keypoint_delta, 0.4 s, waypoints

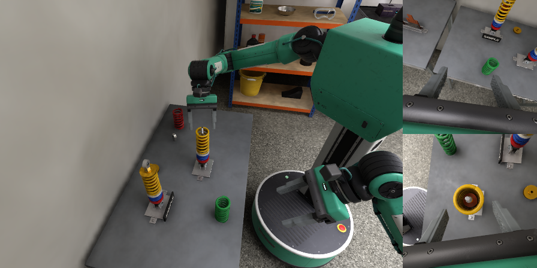R -6 590 644, 1 90 -44, -100 -1 -5, 77. L 194 507 266, -71 70 7, 10 0 100, 76. Base. Camera 1584, -1 70 71, 100 2 0

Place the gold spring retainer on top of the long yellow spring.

R482471508490500495499500506 L500500500 B500500500
